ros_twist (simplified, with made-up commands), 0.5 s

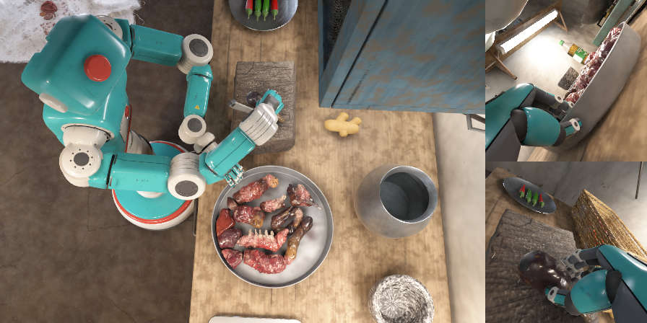R 436 35 913, -19 26 -95, 57 82 11, 19, tips 11 18 82, 14 47 83, 3 46 83, -9 43 81, -18 42 72. L 370 -141 826, 47 -44 -77, -53 55 -64, 1, tips 10 -25 82, 16 -38 84, 2 -35 83, -8 -38 79, -19 -39 73. Camera 413 -349 1763, -2 27 -96, 100 5 -1

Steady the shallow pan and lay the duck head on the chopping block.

right_twist: {linear: {x: 0.000, y: 0.000, z: 0.000}, angular: {x: 0.00, y: 0.00, z: 0.00}}
right_gripper: {position: 0.043}
right_thumb: {thumb_x: -0.003, thumb_y: -0.045, thumb_z: 0.005}
right_index: {index_x: 0.000, index_y: 0.031, index_z: 0.002}
right_middle: {middle_x: 0.000, middle_y: 0.025, middle_z: 0.001}
right_ring: {ring_x: 0.002, ring_y: 0.025, ring_z: 0.000}
right_little: {little_x: 0.000, little_y: 0.026, little_z: -0.003}
left_twist: {linear: {x: 0.000, y: 0.000, z: 0.000}, angular: {x: 0.00, y: 0.00, z: 0.00}}
left_gripper: {position: 0.000}
left_thumb: {thumb_x: 0.000, thumb_y: 0.000, thumb_z: 0.000}
left_index: {index_x: 0.000, index_y: 0.000, index_z: 0.000}
left_middle: {middle_x: -0.001, middle_y: -0.003, middle_z: 0.000}
left_ring: {ring_x: 0.000, ring_y: 0.000, ring_z: 0.000}
left_little: {little_x: 0.003, little_y: 0.002, little_z: -0.001}
